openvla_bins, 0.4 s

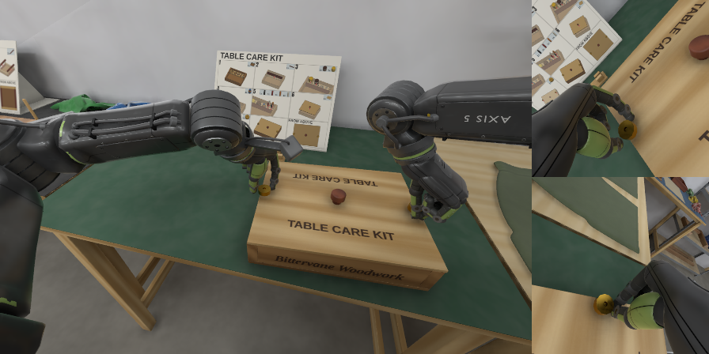R 297 70 439, 1 77 63, 87 30 -38, 0, tips 13 43 125, 17 53 126, 6 44 69, -10 41 62, -21 40 56. L -7 22 495, 0 78 63, -43 57 -70, 3, tips -1 -36 123, 31 -62 126, 7 -44 69, -10 -42 62, -21 -41 56. Base. Camera 416, 0 -78 -63

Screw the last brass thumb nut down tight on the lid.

128 128 128 128 128 128 0 128 128 128 128 128 128 128 128 128 128 128 128 128 128 128 128 128 128 128 128 128 46 143 134 128 114 122 128 128 128 128 128 128 128 128 128 128 128 128 128
